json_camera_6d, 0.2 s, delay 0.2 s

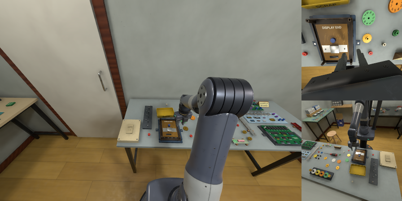R 215 171 737, 1 76 65, 97 -16 18, 33. Base. Camera 1505, 0 -77 -64
{"arm": {"position": [0.215, 0.171, 0.737], "rotation": [-0.244, -0.628, 0.739, 0.970, -0.163, 0.181], "gripper": 0.033}, "base": [0.000, 0.000, 0.000]}

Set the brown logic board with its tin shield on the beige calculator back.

{"arm": {"position": [0.151, 0.168, 0.774], "rotation": [-0.001, -0.645, 0.764, 1.000, -0.006, -0.003], "gripper": 0.033}, "base": [0.000, 0.000, 0.000]}
